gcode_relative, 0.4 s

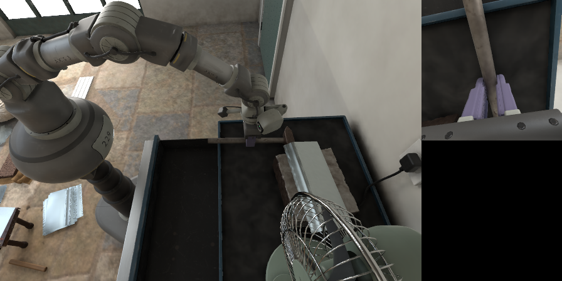R 669 -36 989, 0 0 -100, -1 100 0, 19. Camera 593 -489 1647, -7 57 -82, 100 1 -8

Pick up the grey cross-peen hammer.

G91 G1 X-34.2 Y-1.0 Z-6.3 A-0.4 B0.0 C0.0 S39.8
